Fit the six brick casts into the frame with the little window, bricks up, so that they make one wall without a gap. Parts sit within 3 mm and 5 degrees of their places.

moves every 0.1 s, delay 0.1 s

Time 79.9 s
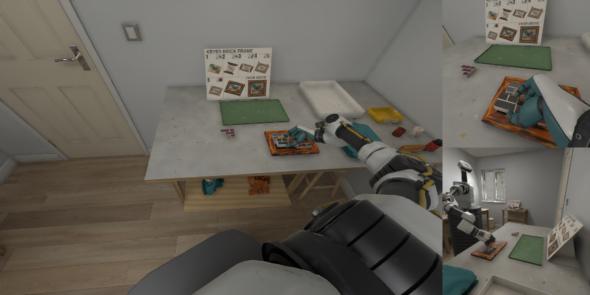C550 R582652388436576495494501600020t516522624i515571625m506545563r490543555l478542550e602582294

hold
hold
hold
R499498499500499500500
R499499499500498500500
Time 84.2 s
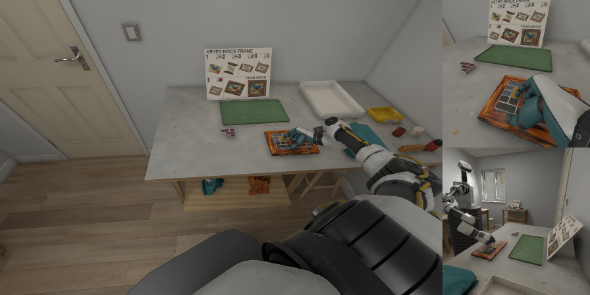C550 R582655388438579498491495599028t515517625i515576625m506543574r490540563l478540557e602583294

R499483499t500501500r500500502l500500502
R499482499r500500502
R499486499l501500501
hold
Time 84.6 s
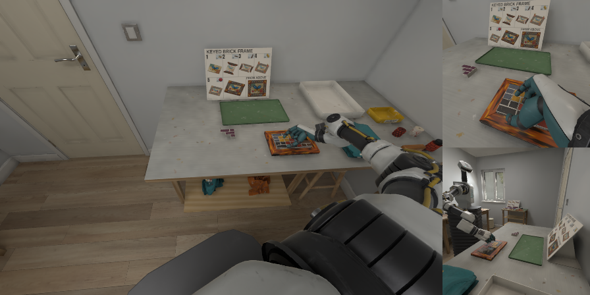C550 R582649388438579498491495599028t515517625i515576625m506543574r490540566l478540559e604577294

hold
R499498498
hold
hold
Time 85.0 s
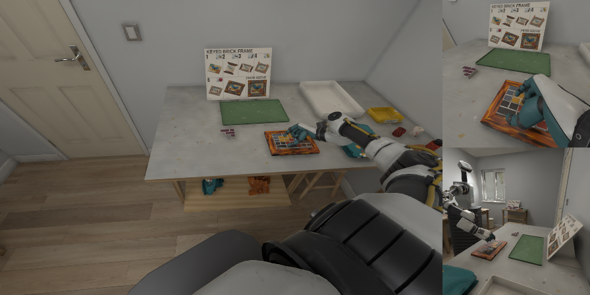C550 R582649388438579498491495599028t515517625i515576625m506543574r490540566l479540559e604576294

B500499500
B504491500
R499498499 B510479499
B516468499
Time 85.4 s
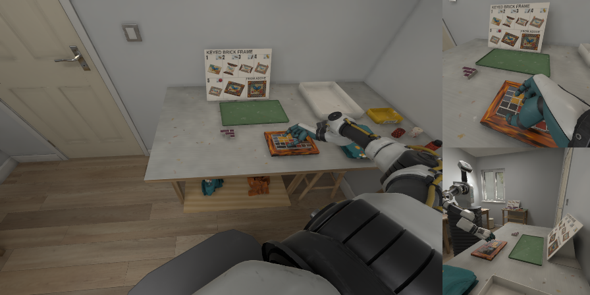C550 R583647389439579499491495599028t515517625i515576625m506543574r490540566l479540559e606577296

B516468499
B511477499
hold
hold
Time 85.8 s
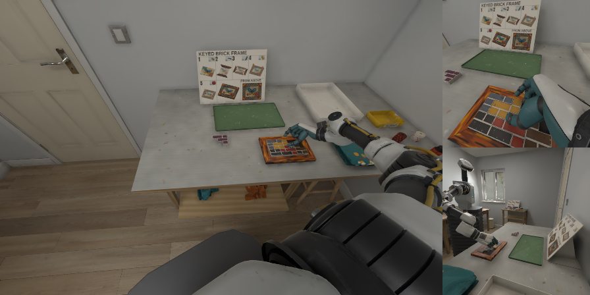C551 R580650386438578498491496600028t515517625i515576625m506544574r490540566l479540559e602576290

hold
R498494495501500500500
hold
R503502503
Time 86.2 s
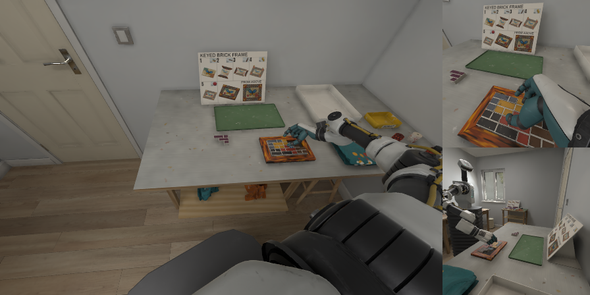C550 R582648388438579499491494599028t515517625i515576625m506544574r490540566l479540559e605577295

hold
hold
hold
hold
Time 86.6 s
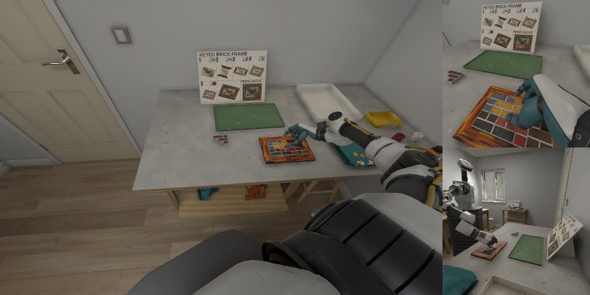C550 R582649388438578499491495599028t515517625i515576625m506544574r490540566l479540559e604576293

R490492500t500496500i500504500
R481488504t500490500i500510500
R468488507500501500500
R458493509500503500500
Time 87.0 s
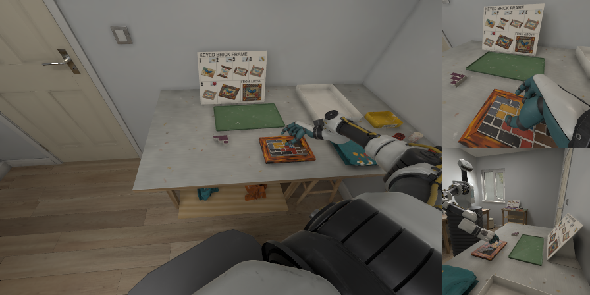C550 R575646390438579499491495599039t515510625i515585626m506544574r490540566l479540559e605575294

R455496509500505500500
R458497509500506500500
R461498508500507500500
R464499506500509500500
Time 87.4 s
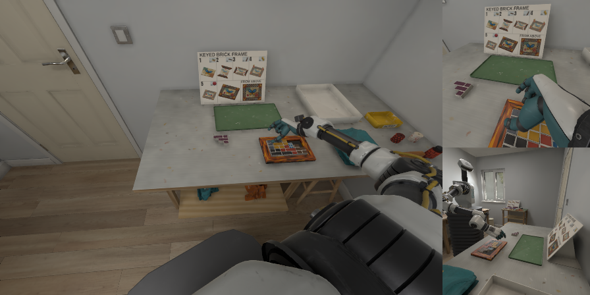C550 R558645393438578503499496600042t515508625i515586625m506544574r490540566l479540559e602585291

R467498505500511500500
R468498504500511500500
R467498504500513500500
R466499503500516500500
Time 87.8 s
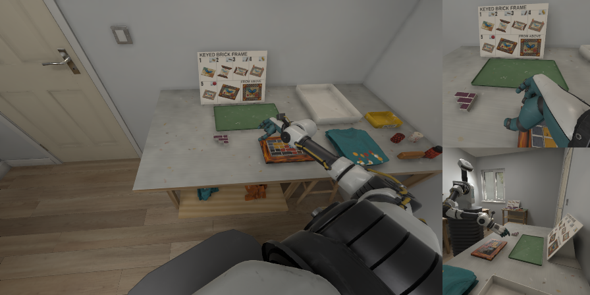C550 R545645396439578512514496599042t515508625i515586625m506544574r490540566l479540559e594600288

R465499502500518500500
R463499501500521500500
R460498501500524501500
R459498499500528501500
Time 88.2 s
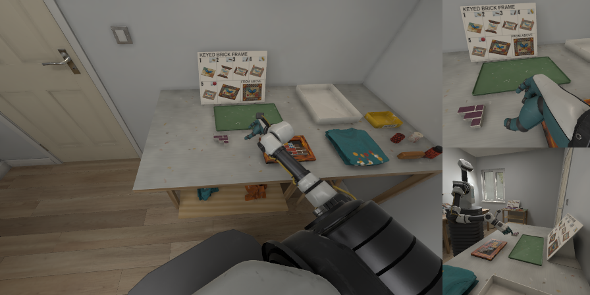C550 R531645397444578528542497591042t515508625i515586625m506544574r490540566l479540559e574618285

R461498497500529500500
R463499496500530500500
R466501496500530500500
R468502496500530501500
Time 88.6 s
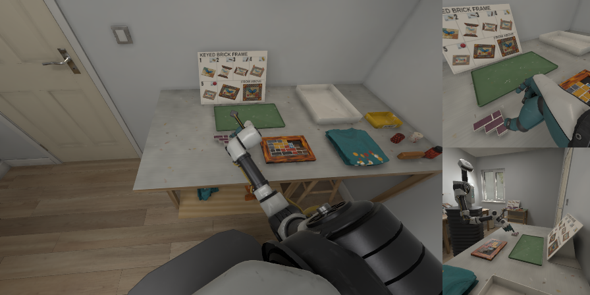C550 R517645397459577548575498566042t515508625i515586625m506544574r490540566l479540559e541629282

R471504496500529500500
R475506497500528500500
R478508497501526500500
R484509498501522501500
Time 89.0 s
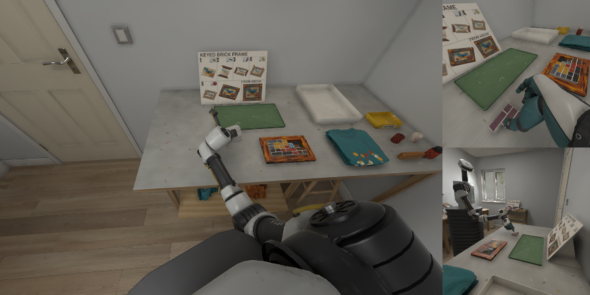C550 R507648396480577561595499532042t515508625i515586625m506544574r490540566l479540559e519626285

R489509498501519501500
R494508499500515501500
R497506499500511500500
R498503498500507500500
